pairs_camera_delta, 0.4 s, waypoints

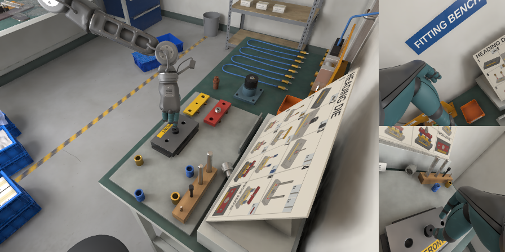R -51 -19 777, -1 67 74, 6 74 -67, 13, tips 15 27 124, 16 67 126, 6 43 74, -10 40 66. L 325 -402 573, 3 67 74, -83 -39 39, 96, tips 15 12 123, 21 -106 124, 4 -106 125, -13 -107 122. Camera 658, -3 -67 -74

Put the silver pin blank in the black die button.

R: position x=+7 y=+55 z=-85 rotation rx=-2.7 ry=-21.6 rz=-15.7 grip=-10 thumb thumb_x=+0 thumb_y=+4 thumb_z=-1 index index_x=+0 index_y=-6 index_z=-1 middle middle_x=+0 middle_y=+0 middle_z=+1 ring ring_x=+0 ring_y=+0 ring_z=+1 | L: position x=+0 y=+0 z=+0
